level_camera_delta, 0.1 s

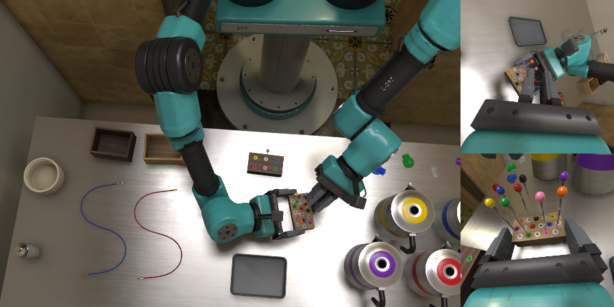R 149 1196 181, 93 34 15, 16 0 -99, 90. L 187 1089 191, -62 56 -55, -78 -38 50, 14. Camera 1230, -1 96 27, 100 1 0

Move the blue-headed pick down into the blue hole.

R500500500500500500492 L493502507500500500500
